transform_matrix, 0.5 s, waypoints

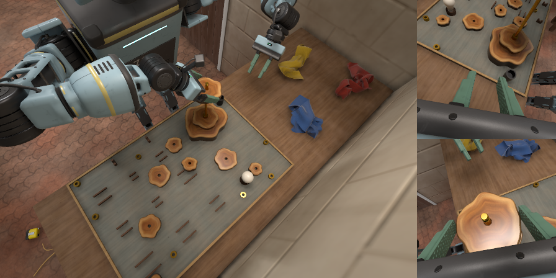R 389 57 263, 12 70 -71, 99 -16 1, 102. L 416 291 202, 20 -68 -70, -96 -27 0, 36. Base. Camera 706 -228 794, -29 29 -91, 64 76 4
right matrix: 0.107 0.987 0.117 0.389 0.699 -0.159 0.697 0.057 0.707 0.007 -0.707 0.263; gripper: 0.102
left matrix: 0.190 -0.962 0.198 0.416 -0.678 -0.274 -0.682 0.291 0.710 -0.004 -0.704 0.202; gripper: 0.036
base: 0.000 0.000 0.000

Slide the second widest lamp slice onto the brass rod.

right matrix: 0.108 0.987 0.117 0.388 0.699 -0.159 0.697 0.057 0.707 0.007 -0.707 0.159; gripper: 0.092
left matrix: 0.194 -0.962 0.195 0.416 -0.678 -0.275 -0.682 0.291 0.709 0.000 -0.705 0.202
